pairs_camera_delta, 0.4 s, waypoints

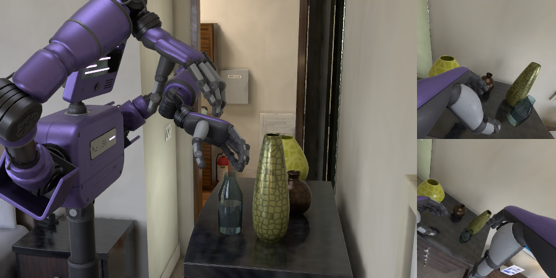R -70 -93 1436, 1 97 23, 98 3 -17, 168, tips 26 -19 216, 37 182 218, 7 183 219, -22 184 213, -49 181 180. L 47 79 1705, 14 79 -60, -99 6 -16, 116, tips 27 -11 218, 37 -153 219, 7 -153 219, -22 -154 213, -48 -157 191. Camera 646, -1 -97 -23

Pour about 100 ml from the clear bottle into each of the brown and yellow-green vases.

R: position x=+0 y=+0 z=+0 rotation rx=+0.1 ry=+0.0 rz=-0.1 | L: position x=-17 y=+46 z=-36 rotation rx=-6.5 ry=-4.0 rz=-2.3 grip=+1 thumb thumb_x=+0 thumb_y=+0 thumb_z=+0 index index_x=+0 index_y=+0 index_z=+0 middle middle_x=+0 middle_y=-1 middle_z=+0 ring ring_x=+0 ring_y=+0 ring_z=+0 little little_x=+0 little_y=+0 little_z=+0
